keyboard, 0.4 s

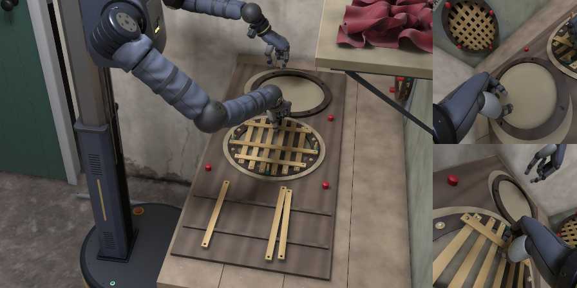R 200 1248 1623, 15 99 -3, 22 0 97, 8, tips 15 30 125, 16 61 126, 7 45 63, -10 43 56, -21 40 52. L 217 1160 1876, 0 100 0, -98 0 21, 12, tips 15 -28 124, 15 -66 126, 6 -44 74, -10 -40 66, -21 -39 60. Base. Camera 1285, 0 63 77, 100 1 0

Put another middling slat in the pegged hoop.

R> z4 thumb 0 -1 0 index -1 2 0 middle 0 -1 5 ring 0 -2 3 little 0 -1 1
